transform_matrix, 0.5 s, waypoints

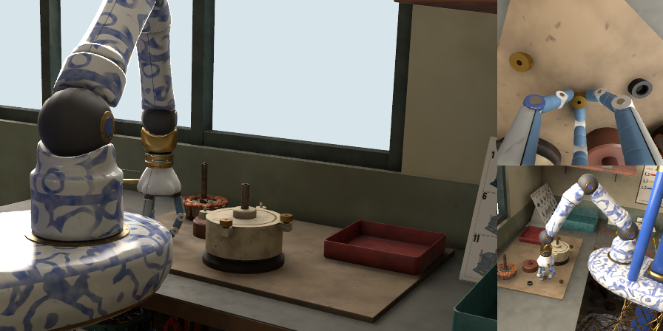R 376 291 26, 0 0 -100, 90 43 0, 21, tips 0 -20 146, 15 9 146, -16 9 146. Base. Camera -407 -1039 473, 60 78 -19, 80 -60 3
matrix: -0.431 0.902 -0.001 0.376 0.902 0.431 -0.002 0.291 -0.001 -0.002 -1.000 0.026; gripper: 0.021; thumb: 0.000 -0.020 0.146; index: 0.015 0.009 0.146; middle: -0.016 0.009 0.146
base: 0.000 0.000 0.000

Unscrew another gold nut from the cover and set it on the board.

matrix: -0.336 0.942 -0.001 0.377 0.942 0.336 -0.002 0.289 -0.001 -0.002 -1.000 0.050; gripper: 0.035; thumb: 0.000 -0.026 0.146; index: 0.022 0.012 0.146; middle: -0.022 0.012 0.146
